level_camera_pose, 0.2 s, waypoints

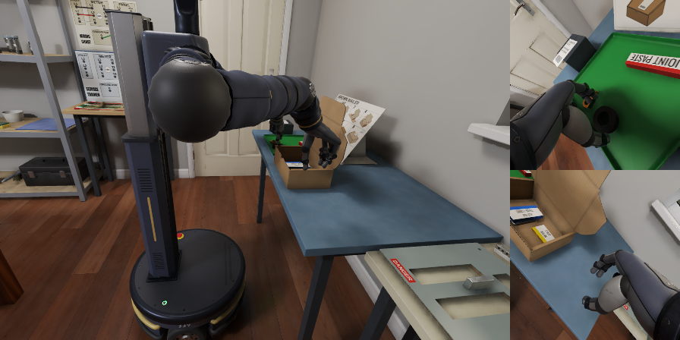R 185 267 606, 0 100 0, 89 0 46, 46, tips 15 16 124, 23 78 125, 7 78 125, -10 40 66, -21 39 60. L 146 393 1183, 0 100 0, -19 0 -98, 71, tips 14 -4 124, 24 -89 126, 6 -89 125, -10 -40 66, -21 -39 59. Base. Camera 1182, 3 44 90, 100 -6 0
R546567402500600500589500546046t500500500i500500500m500500500r500500500l500500500 L537598546500600500481500402071t500500500i500500500m500500500r500500500l500500500 B500500500

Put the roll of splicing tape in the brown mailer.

L536603546500600501482501402071m500501500
